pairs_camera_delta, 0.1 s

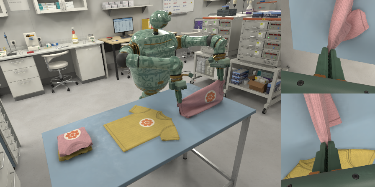R 220 40 1051, 17 95 27, 39 19 -90, 3. L 486 -90 1120, 17 95 28, -39 -19 90, 3. Base. Camera 606, -7 -90 -43

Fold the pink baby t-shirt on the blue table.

R: position x=-1 y=+0 z=+2 rotation rx=-6.7 ry=+2.1 rz=-3.4 grip=-3 | L: position x=-1 y=+1 z=+3 rotation rx=-6.4 ry=+2.0 rz=-3.2 grip=-3 | base forward=+0 left=+0 turn_left=+0.0
